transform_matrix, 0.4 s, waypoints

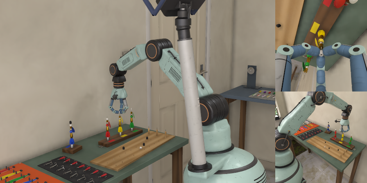R 581 -102 147, 0 0 -100, 100 -4 0, 8, tips 0 -12 132, 11 6 132, -11 5 132. Base. Camera -676 1250 679, 62 -75 -22, -77 -63 -2
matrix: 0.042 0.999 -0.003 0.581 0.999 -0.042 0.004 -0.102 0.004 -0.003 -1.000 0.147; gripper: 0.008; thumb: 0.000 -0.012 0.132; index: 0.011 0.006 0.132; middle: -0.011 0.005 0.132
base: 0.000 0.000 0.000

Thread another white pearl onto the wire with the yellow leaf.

matrix: 0.042 0.999 -0.003 0.581 0.999 -0.042 0.004 -0.102 0.004 -0.003 -1.000 0.134; gripper: 0.005; thumb: 0.000 -0.011 0.132; index: 0.010 0.005 0.131; middle: -0.010 0.005 0.131
